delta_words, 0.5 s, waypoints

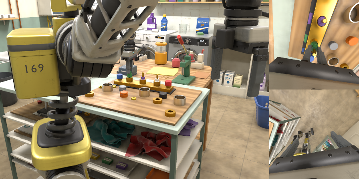R 213 168 511, 0 100 0, 33 0 -95, 110. L -31 381 1364, 0 100 0, -39 0 -92, 20. Base. Camera 482, 0 34 94, 100 0 0

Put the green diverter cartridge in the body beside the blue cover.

R right 0 L down 22 tipaway 0 close 20 B500500500
